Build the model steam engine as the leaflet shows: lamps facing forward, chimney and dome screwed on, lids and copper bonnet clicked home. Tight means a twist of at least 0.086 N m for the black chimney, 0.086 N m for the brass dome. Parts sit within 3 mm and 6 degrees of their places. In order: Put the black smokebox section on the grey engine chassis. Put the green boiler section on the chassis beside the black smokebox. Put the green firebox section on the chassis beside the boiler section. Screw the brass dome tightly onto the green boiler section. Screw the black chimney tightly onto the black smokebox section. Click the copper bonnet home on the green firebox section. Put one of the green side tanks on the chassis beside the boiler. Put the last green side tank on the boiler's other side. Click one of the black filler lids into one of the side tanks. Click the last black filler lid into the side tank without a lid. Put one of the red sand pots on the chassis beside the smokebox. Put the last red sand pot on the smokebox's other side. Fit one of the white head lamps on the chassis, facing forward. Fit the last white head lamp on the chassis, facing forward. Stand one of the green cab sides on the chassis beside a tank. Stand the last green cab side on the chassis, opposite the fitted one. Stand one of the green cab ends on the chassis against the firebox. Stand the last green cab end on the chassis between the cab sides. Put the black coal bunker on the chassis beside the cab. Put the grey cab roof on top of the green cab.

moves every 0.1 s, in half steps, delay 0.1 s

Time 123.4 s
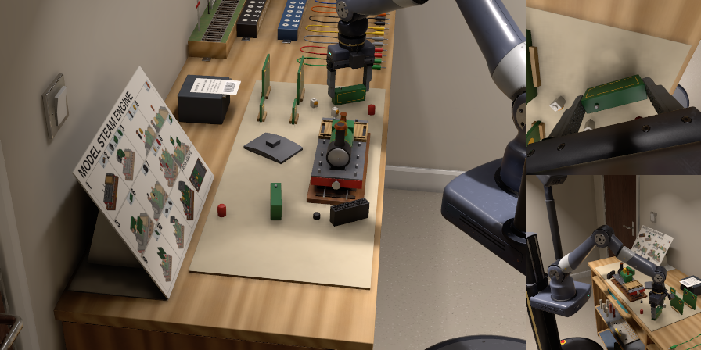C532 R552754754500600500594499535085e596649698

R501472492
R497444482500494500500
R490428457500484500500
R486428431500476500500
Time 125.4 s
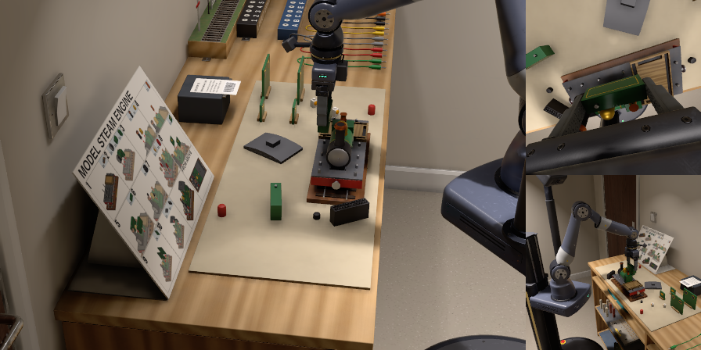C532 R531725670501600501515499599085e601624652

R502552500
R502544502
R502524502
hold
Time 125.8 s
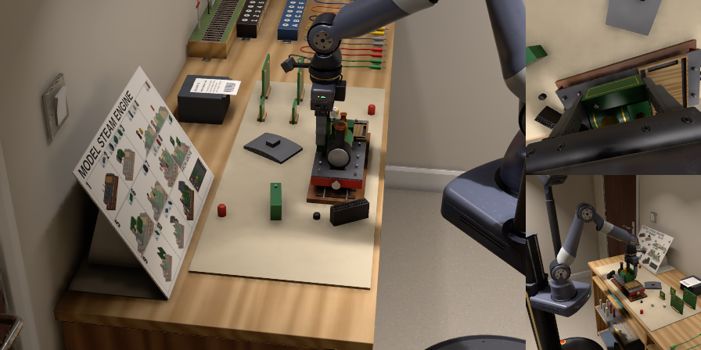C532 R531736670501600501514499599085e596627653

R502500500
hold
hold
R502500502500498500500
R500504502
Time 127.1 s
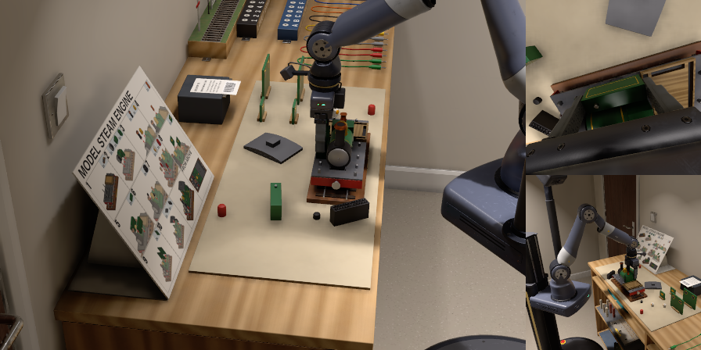C532 R530740670501600501514499599085e593628653

R502502500500500500510
R502502500500500500505
hold
R502498502
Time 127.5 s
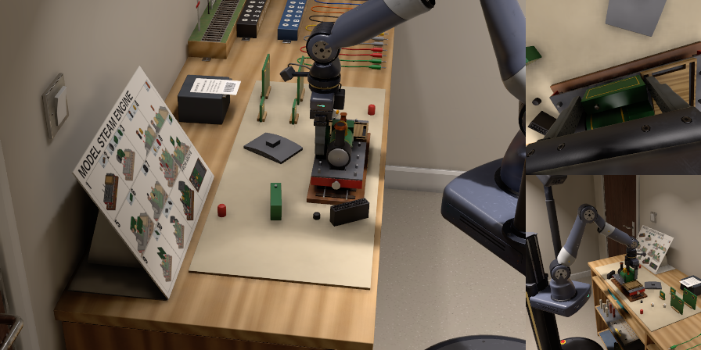C532 R530740670501600501514499599091e593628653

R502494502
R502474500
R500456498
R486452488500498500500
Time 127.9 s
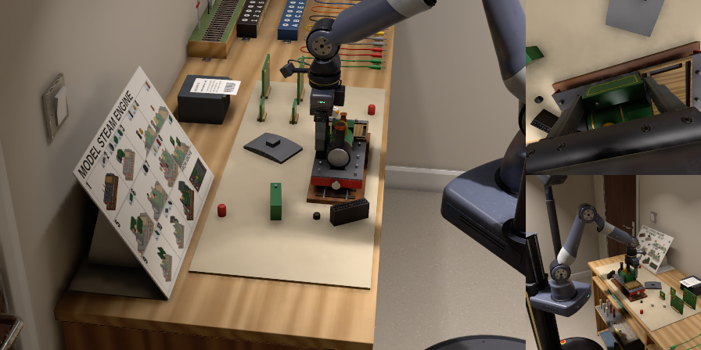C532 R530737670501600501514499599090e594627653

R465462476500494500509
R440484458500488500500
R423510447500486500508
R424536449500486500500
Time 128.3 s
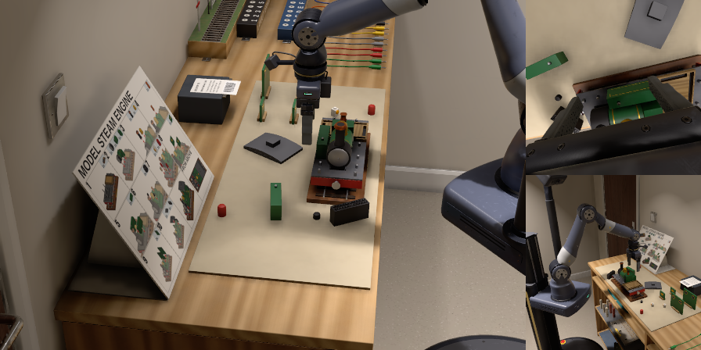C532 R518732661501600501506499600100e589630649

R435552457498488502500
R459552473498492502500
R481544485
R495524495
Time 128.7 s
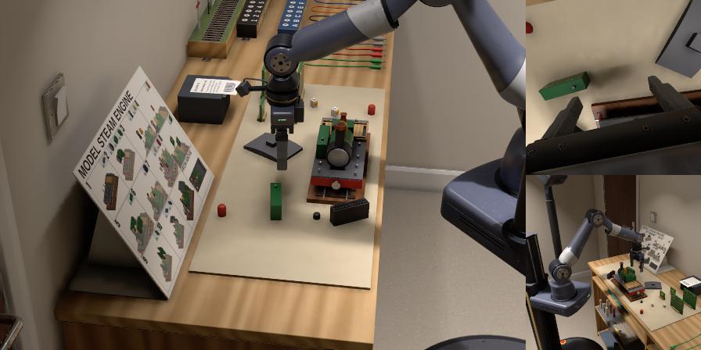C532 R507743655501600501500499600100e578639647

hold
hold
R502498502
B499501500
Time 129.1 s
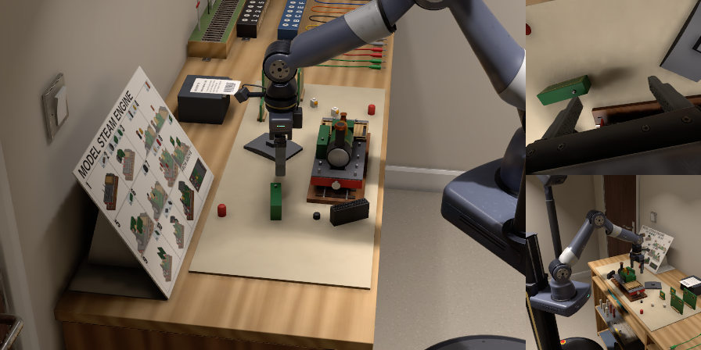C532 R507744655500600501500499600100e578639647

B492506500
B481516500
B470525499
B466528499
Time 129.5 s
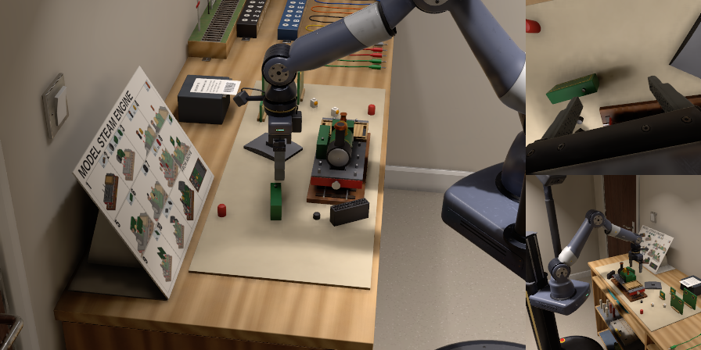C532 R506744648500600500500500600100e577639642

B468527500
B478519500
B489509500
hold
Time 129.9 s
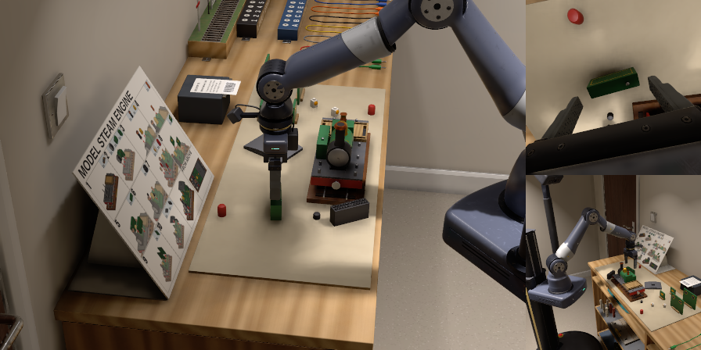C532 R504744632500600501500499600100e575639626

hold
hold
hold
hold
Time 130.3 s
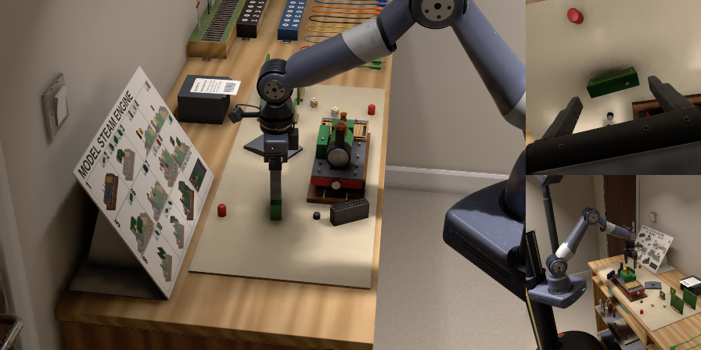C532 R505744632500600501500499600100e575639625

hold
R502512500
R500526500500498500500
R500530500
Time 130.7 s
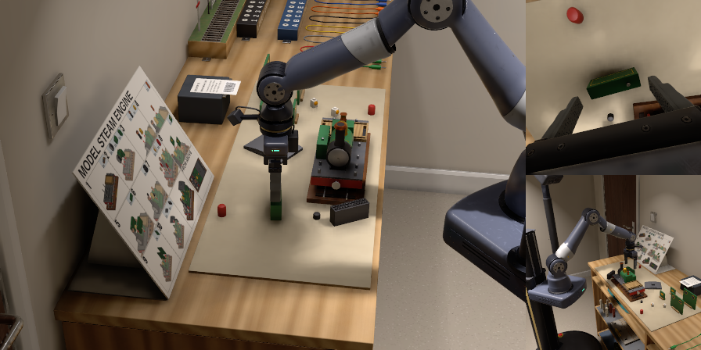C532 R504747632500600501500499600100e574641625

R502526500
R502524500
R502522500
R502516500
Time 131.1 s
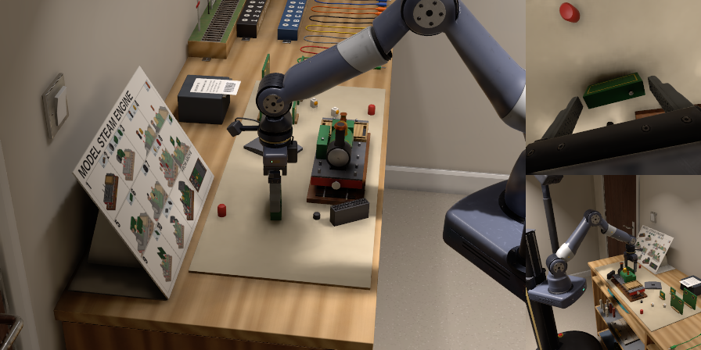C532 R504753632501600501499499600100e571643625

R502508500500500500460
R502502500500500500460
R502500502500500500460
R502498502500500502460
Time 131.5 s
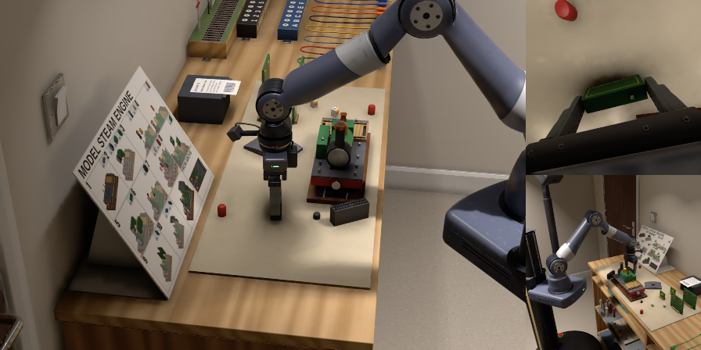C532 R504754632501600501499499600086e571644625

R502498500500500502490
R502498500500500500490
R502494500500502500490
R504470501500504500500
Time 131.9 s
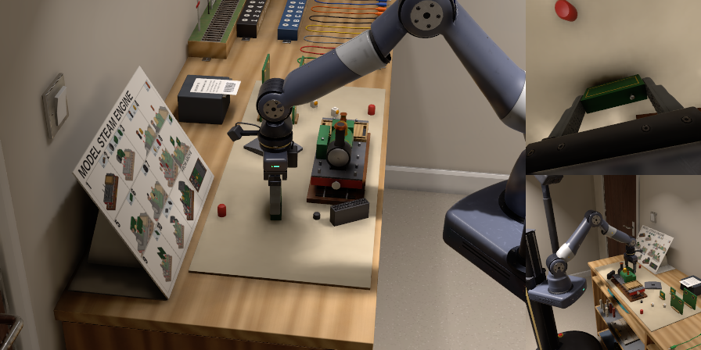C532 R504754632500600501499499600085e571644625

R507442505500510500500
R516418511500530500500
R528404519500550500500
R535408524500562500500
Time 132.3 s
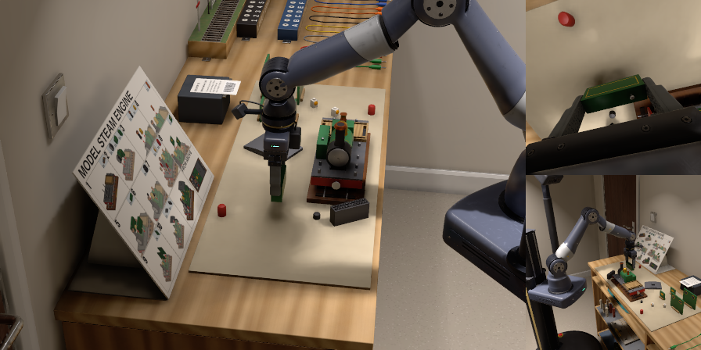C532 R506740634500600501516499599085e576638625

R535424524500568498500
R535436524498568498500
R535444524500566500500
R535446526500568500500
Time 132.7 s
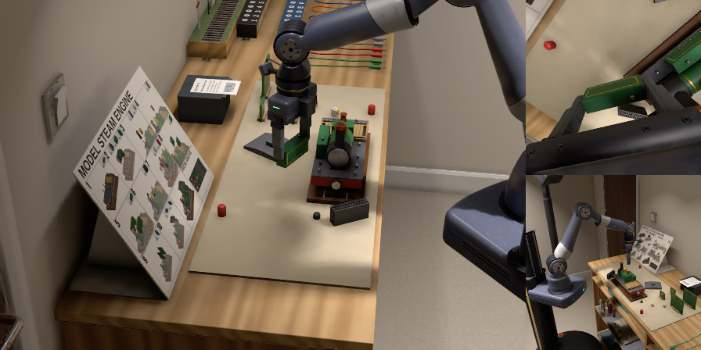C532 R515723640500600500567500574085e590628627

R535452526500566500500
R535456526500568500500
R535460524500568498500
R535462524500568498500
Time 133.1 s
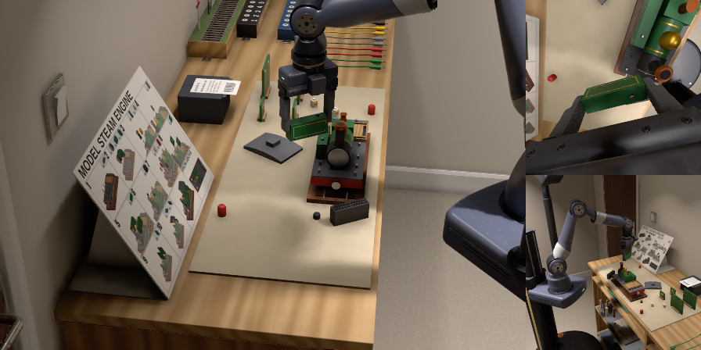C532 R522714645500600500595500532085e598623628

R535466524500566500500
R535468526500568500500
R535472526500568500500
R535476526500568500500
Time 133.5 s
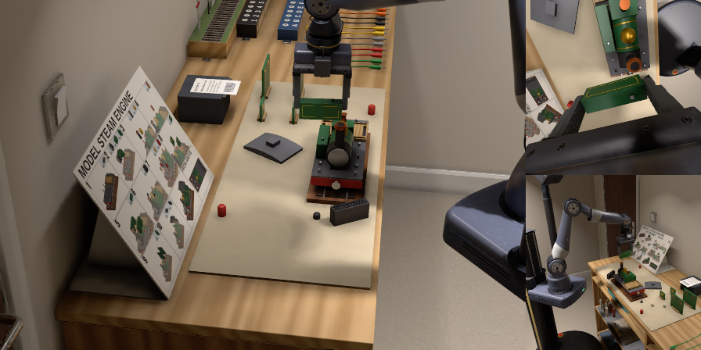C532 R529707651500600500598500481085e606620628

R535478524500566500500
R535482526500566500500
R537486526500568500500
R537490526500568500500
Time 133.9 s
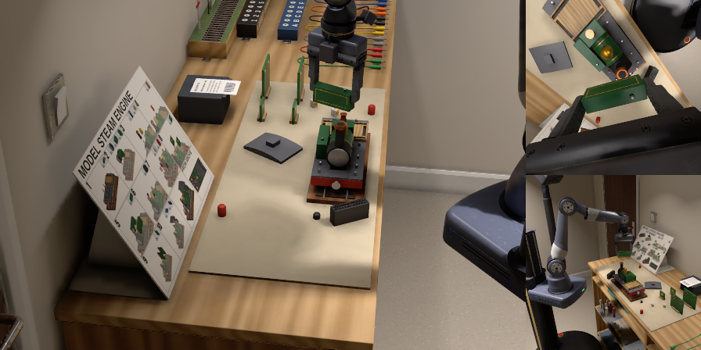C532 R536704656500600500580500441085e611619628

R535496526502568498500
R535504526502568498500
R535510524500568500500
R535524524500568500500
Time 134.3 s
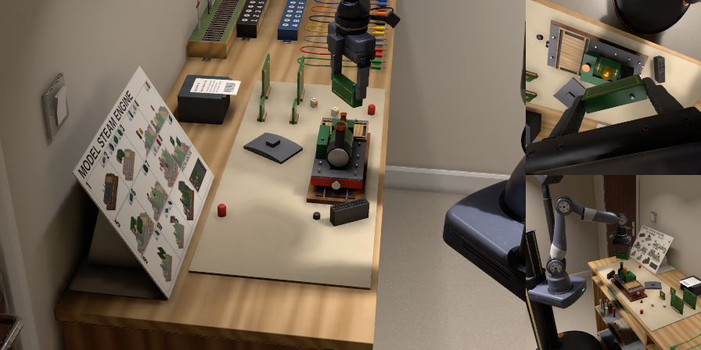C532 R543704661500600501540501408085e615617628

R535540524500564500500
R531570523502558500500
R526592520502548500500
R516596511500530500500
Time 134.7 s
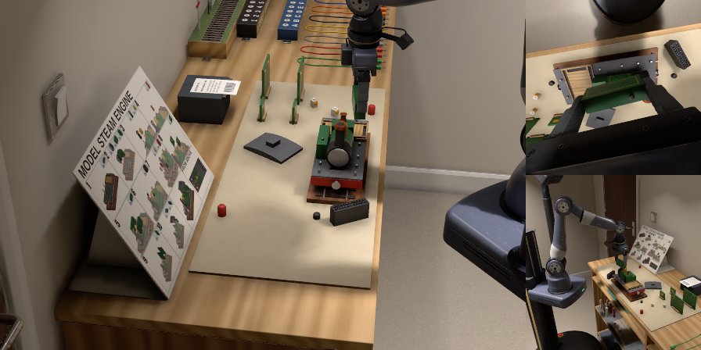C532 R550716666500600501495501400085e616617630

R507584505
R502564500500502500500
R502544500
R502524500
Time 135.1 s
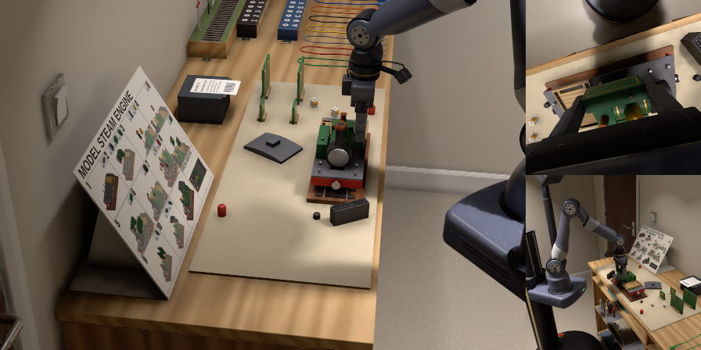C532 R551733667501600501486501401085e609620635

hold
hold
hold
R502500500
R502506500
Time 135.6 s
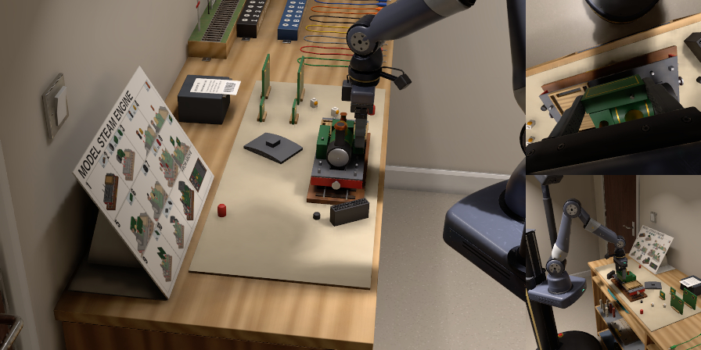C532 R551735667501600501486501401085e607621636

R502510498
R502510498
R502508500
R502506500
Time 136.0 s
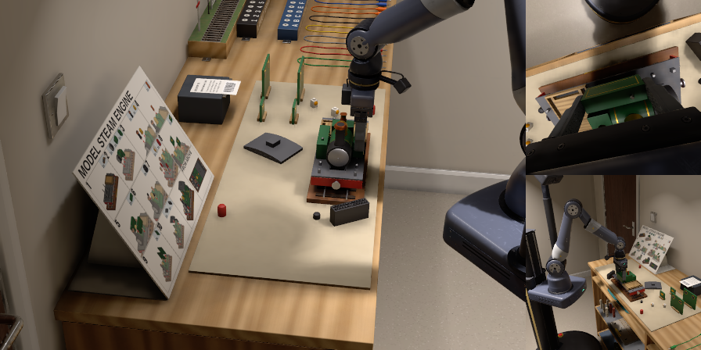C532 R551738667501600501486501401085e605622636

R502506500
R502506500
R502508500
R502506500
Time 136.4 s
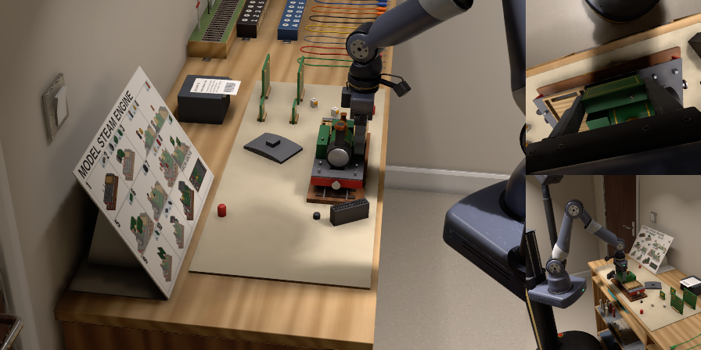C532 R551739666501600501486501401085e605622637

R502504500
hold
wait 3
R502500502500500500510
R502500502500500500505
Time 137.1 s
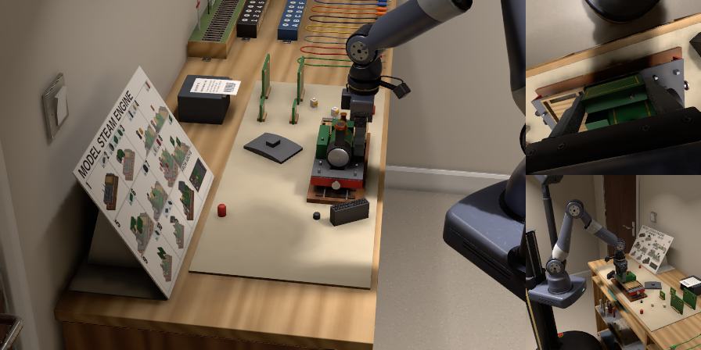C532 R551740666500600501486501401085e604623637

hold
R502498500
R502488500
R502466500
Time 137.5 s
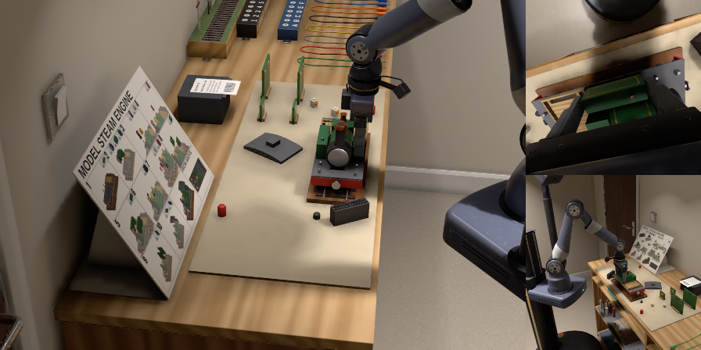C532 R551740667501600501486501401090e604623637

R501440496
R496414491500496500500
R487406474500490500484
R473414450500482500500
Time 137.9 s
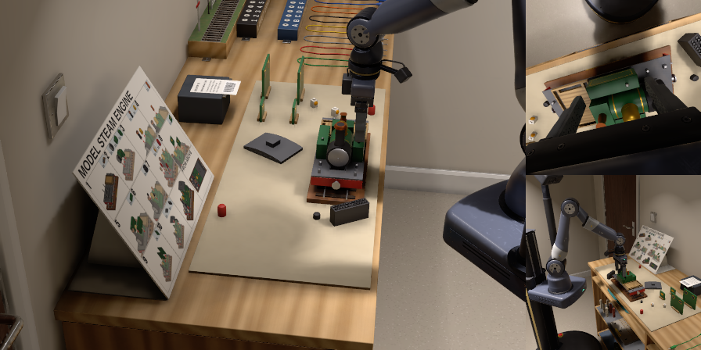C532 R551728666501600501487501401090e610619633

R461436428500476500463
R452464413500470500500
R449494408498468500460
R449520408498468500468
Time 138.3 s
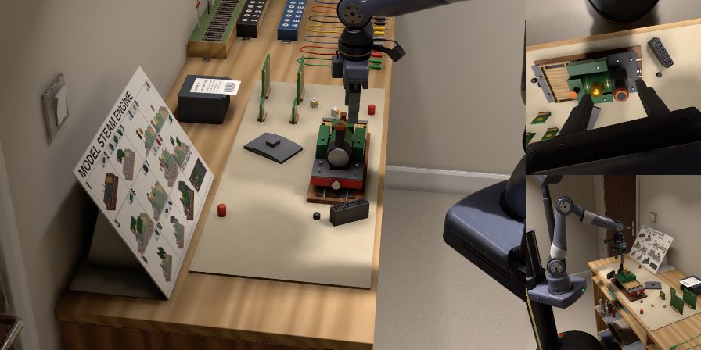C532 R542714652500600502504502400061e614618627

R452542415498470500500
R458564424500474500500
R464582437500478500500
R473594452498482500500
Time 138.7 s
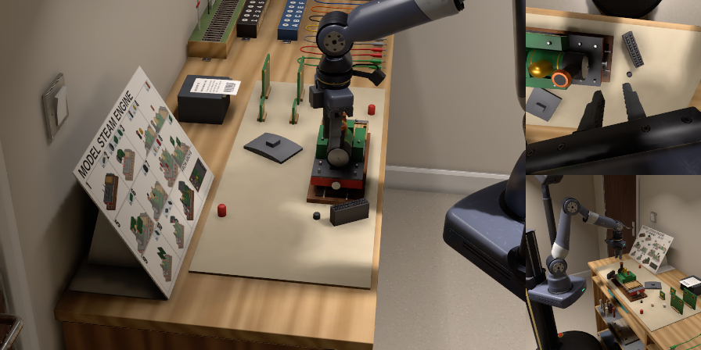C532 R530725631501600502528502404029e600623622

R481602465498488502500
R488604480498492502500
R496594489
R500570498
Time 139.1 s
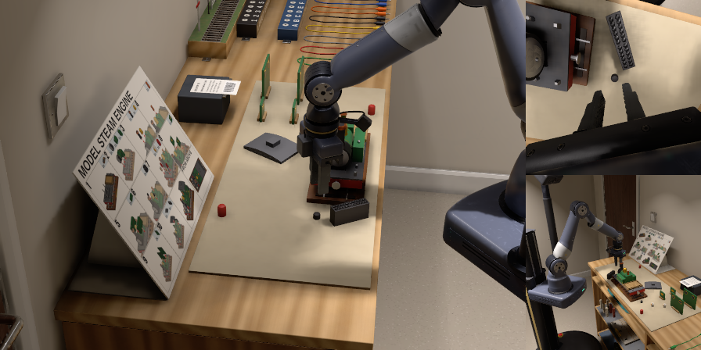C532 R526747624501600501537501407029e586630621

R502544500
R502518502
hold
hold
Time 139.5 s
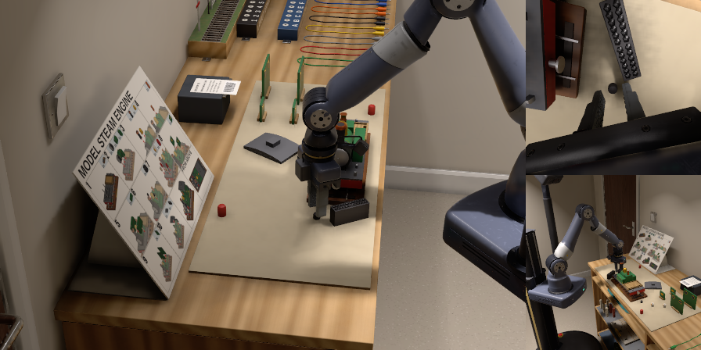C532 R526755624500600501537501407029e582633621

hold
R502510500
R502520500500500500497
R502518500
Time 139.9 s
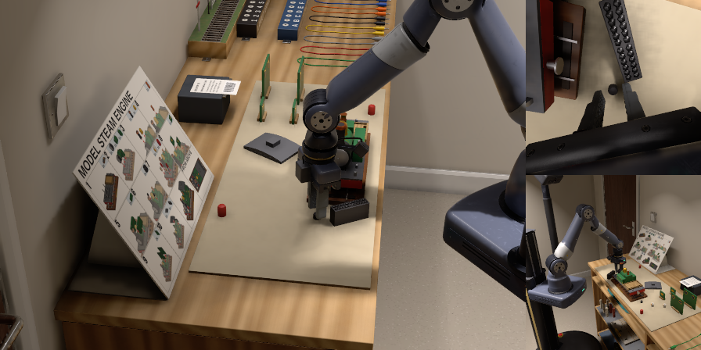C532 R526756624500600501537501407029e582633621

R500508500500500500497
hold
R502500502
R502500502500500502497
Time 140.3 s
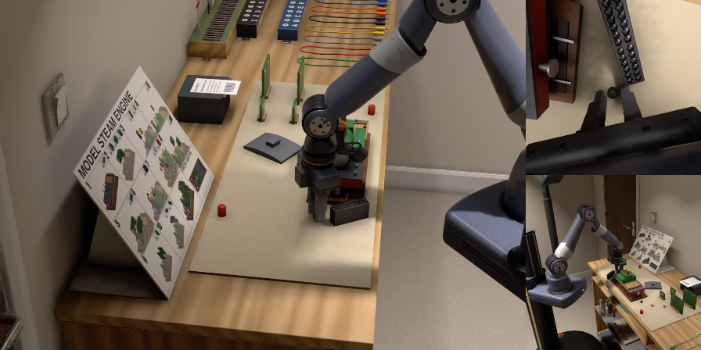C532 R526758624500600501537501407023e580635621

hold
R502498500500500500497
hold
R502498500500500500497
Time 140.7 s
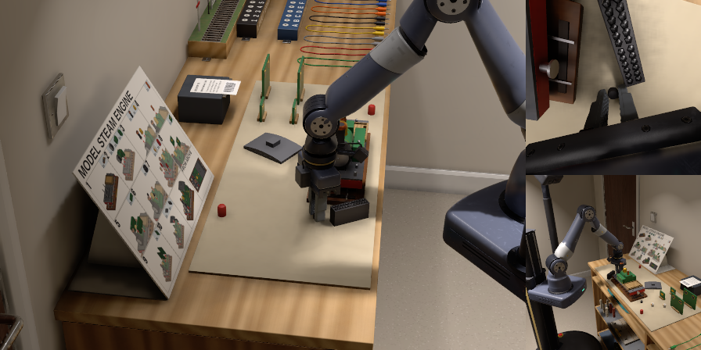C532 R526758624500600501537501407017e580635621

hold
R502498500500500500497
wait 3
R503474504500500500493
R501444508500500500493
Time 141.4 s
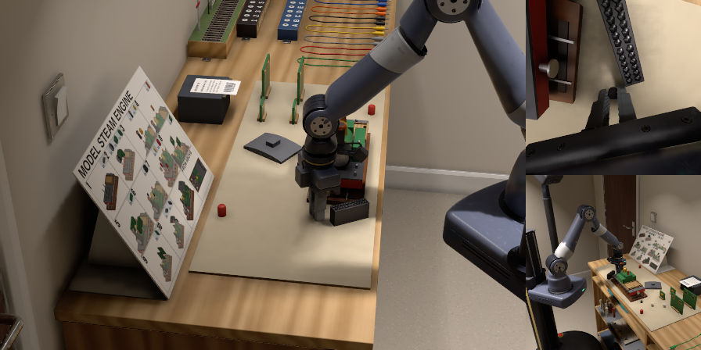C532 R526758624500600501537501407014e580635621

R504420520500504500493
R506412533500506500500
R506410546500508500500
R508412553500510500500
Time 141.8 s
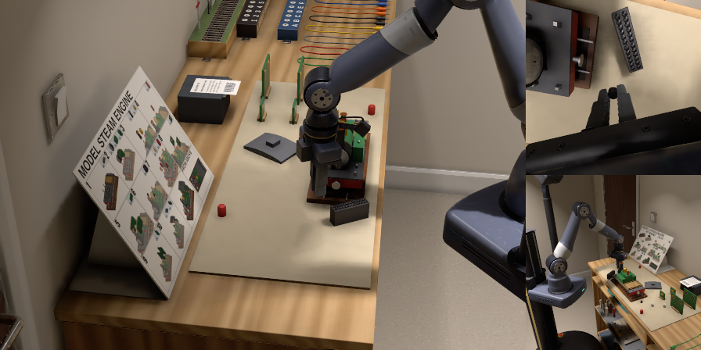C532 R526743628500600501535501406014e590628622

R509414561500512500500
R508424570500512500500
R510434577500514498500
R511446581502516500500
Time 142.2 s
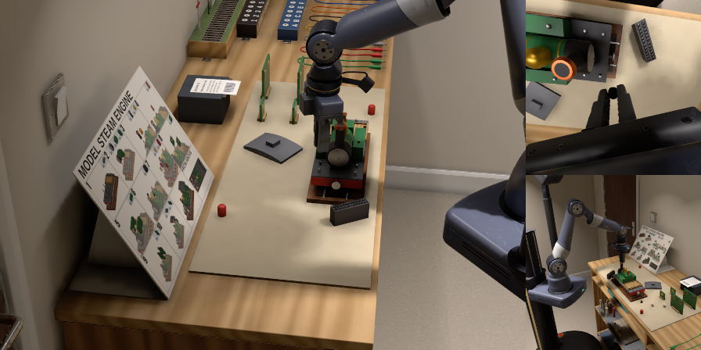C532 R528723643500600500525501403014e601622628

R511472581502514500500
R509504574500512500500
R506542556500510500500
R505564538502508500500
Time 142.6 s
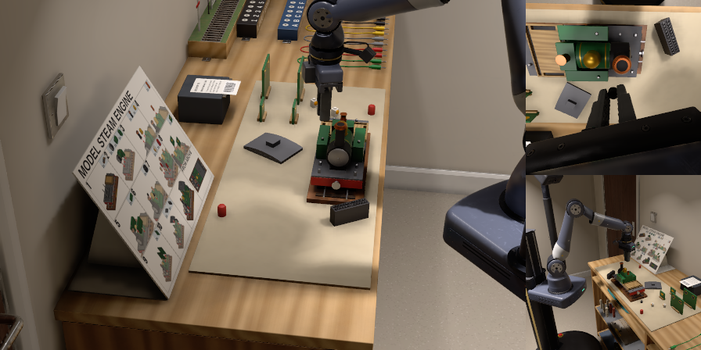C532 R530720660500600500515500401014e599624634

R505560517
R503546506
R502522502
hold
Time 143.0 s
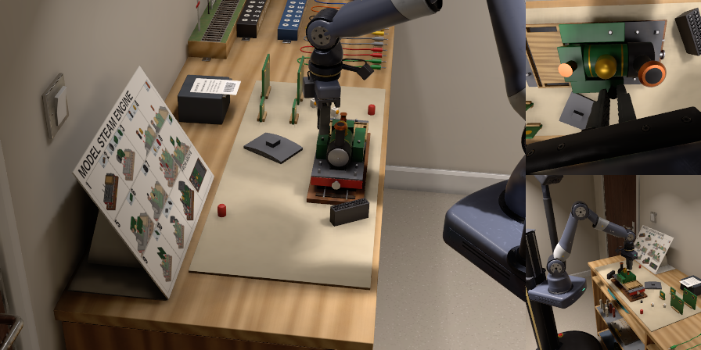C532 R530732663501600501512501401014e595627636

R504500499
hold
hold
R502502502
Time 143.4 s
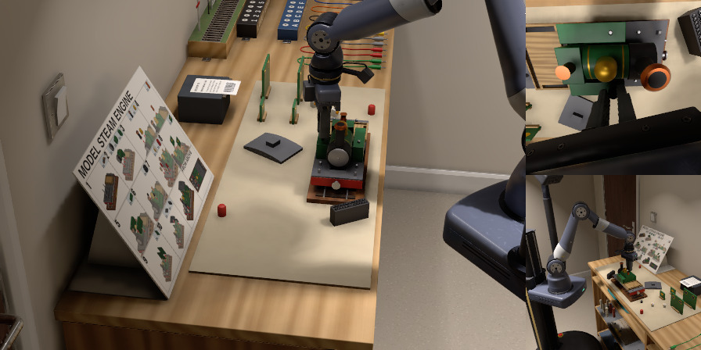C532 R530732663500600501513501401014e595626636

R501506504
R500508502
R502508500
R504506499
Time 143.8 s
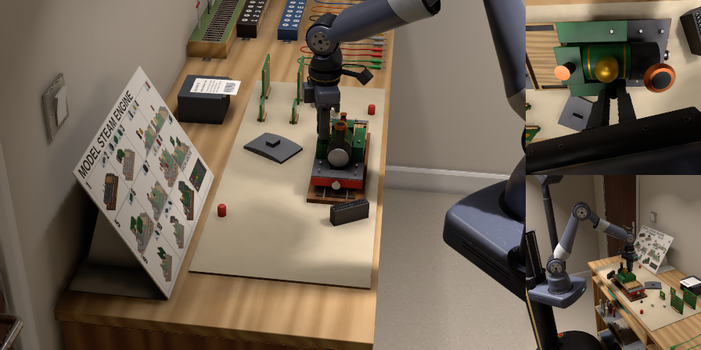C532 R530733664501600501513501401014e594627636

R502506502
hold
R502500500
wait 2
R502506500
R502510500
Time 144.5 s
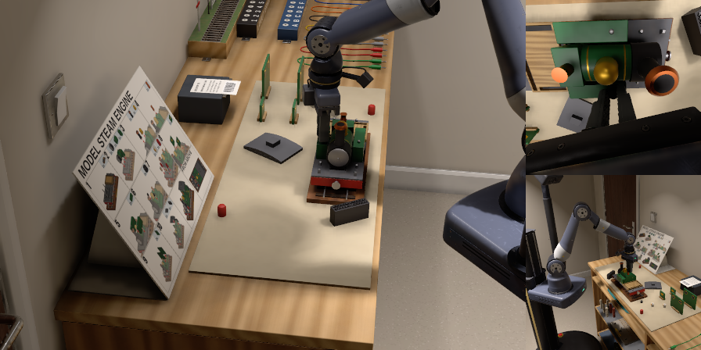C532 R530735664500600501513501401014e594627637

R502512500
R502514500
hold
hold
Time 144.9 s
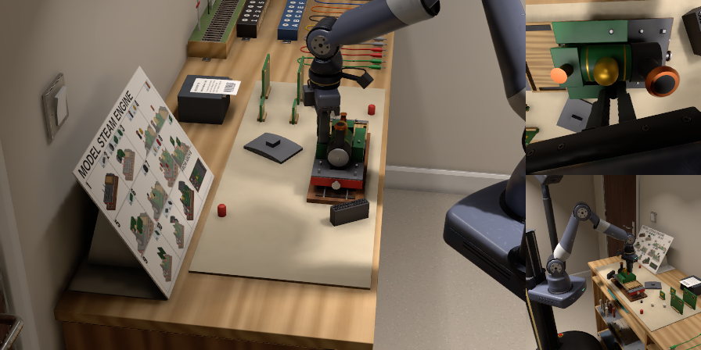C532 R530735664500600501513501401014e594627637

R502508500
R502504500
R502502500
hold
hold
R502498500
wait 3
R502498500500500500510
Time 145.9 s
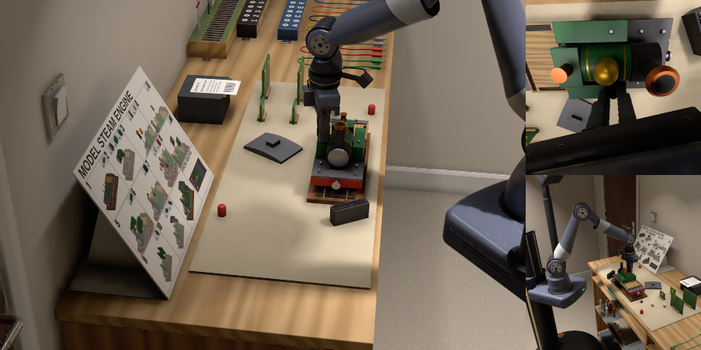C532 R530735664501600501513501401014e594627637

R502500500500500500505
hold
hold
R502488502
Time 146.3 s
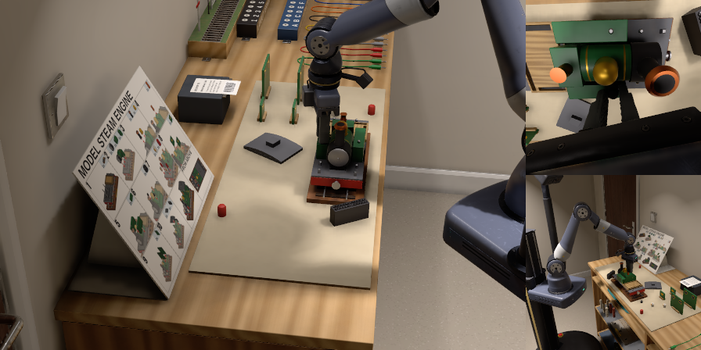C532 R530735664501600501513501401019e593628637

R504462501
R508442511498502502500
R514436534498506500500
R521446561500510500503
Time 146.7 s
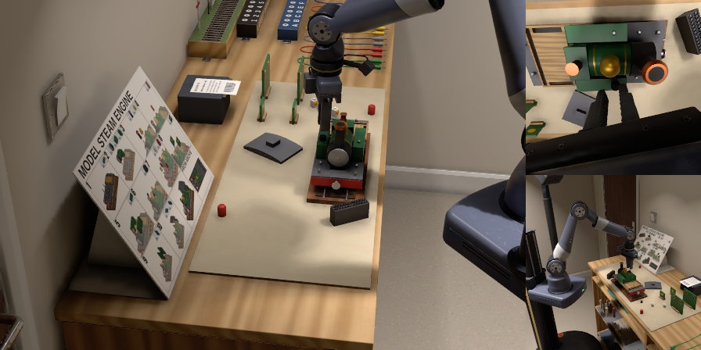C532 R531727665500600501511501401019e597625636

R530474586500512500500
R536500599500514500500
R537522603500514500500
R536536597502514500500
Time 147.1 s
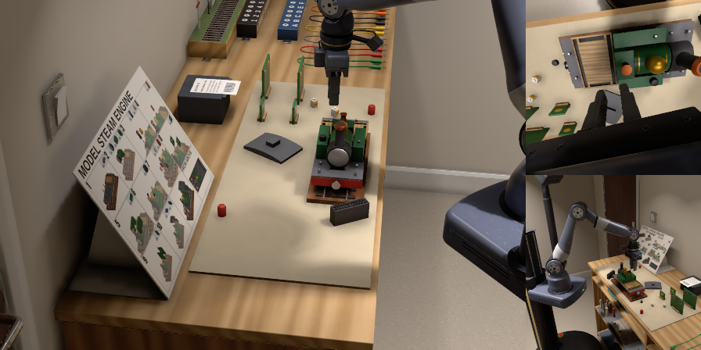C532 R537722684500600500502500400022e601625642

R535546595502514500500
R532554590502512500503
R532566586500512500500
R526572577500512500500
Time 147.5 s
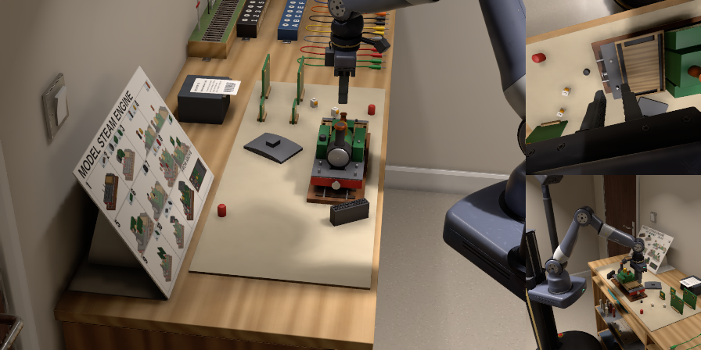C532 R545733705501600500492500400025e598631654

R524580563502510500500
R516580546502506500500
R510564521
R503542506
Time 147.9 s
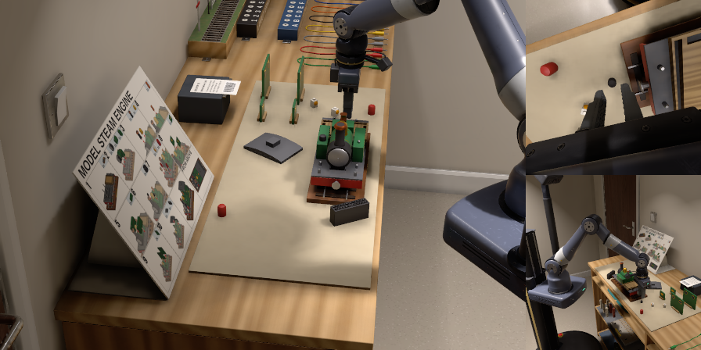C532 R549751717501600500486500401025e594641666

R502518500
R502504498
hold
hold
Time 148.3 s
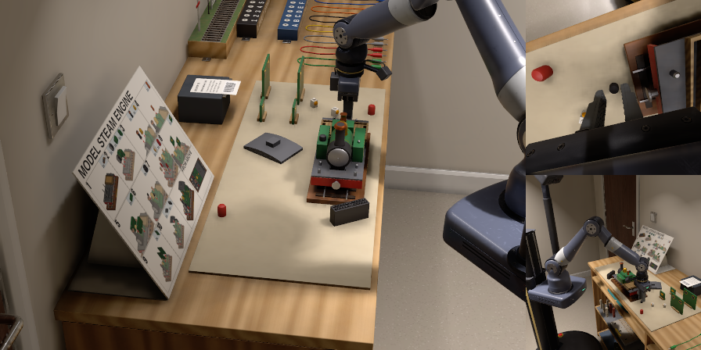C532 R549755717501600500486501401025e593643668

R502510498
R502520498500500500497
R502516498
R504508499
